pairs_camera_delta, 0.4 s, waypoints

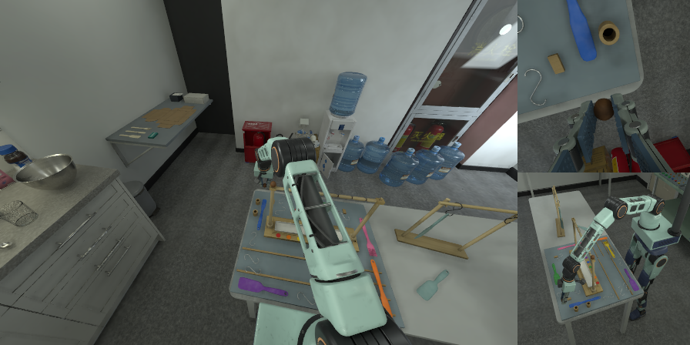R 35 69 1003, 5 54 84, -98 -13 14, 22. Base. Camera 1599, 0 -74 -67

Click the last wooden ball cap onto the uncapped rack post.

position x=+92 y=-53 z=-129 rotation rx=-0.5 ry=+3.1 rz=+2.6 grip=-22 | base forward=+0 left=+0 turn_left=+0.0
